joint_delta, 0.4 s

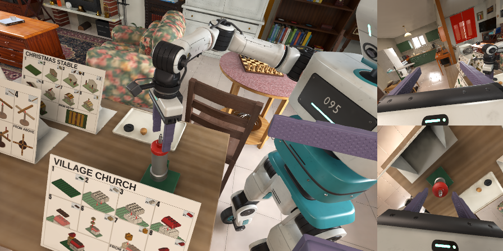R joints 99 23 -93 76 -83 92 39, 545 -120 275, 3 0 -100, 22 -97 0, 78. L joints 50 61 1 130 -108 64 14, 494 238 608, 88 -47 -7, -47 -86 -19, 128. Torso joints 402. Base. Camera 610 307 727, -24 -70 -67, -97 21 13

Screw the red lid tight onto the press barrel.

R463493486485488479482500 L499500501500501499499500 B500500500
